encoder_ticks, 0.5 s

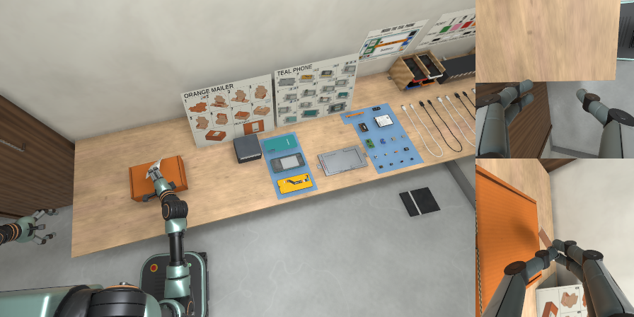R joints -15 5 113 49 -43 -37, 515 -138 184, 78 50 -38, 42 4 91, 0, tips 0 -4 144, 12 4 146, -12 6 145. L joints -25 31 135 27 -88 22, 345 282 143, 29 -8 -95, -96 -2 -29, 66, tips 0 42 145, 12 -41 147, -12 -41 147. Torso joints 863. Base. Camera 159 -488 1094, 39 0 -92, -8 -100 -3
1876,2108,3339,2608,1560,1627,0,0,-4,144,12,4,146,-12,6,145,1769,2400,3587,2355,1049,2302,66,0,42,145,12,-41,147,-12,-41,147,863,0,0,2048

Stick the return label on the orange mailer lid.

1861,2105,3279,2722,1631,1487,0,0,7,139,12,-6,141,-12,-7,139,1769,2400,3587,2355,1048,2301,66,0,42,145,12,-41,147,-12,-41,147,863,0,0,2048
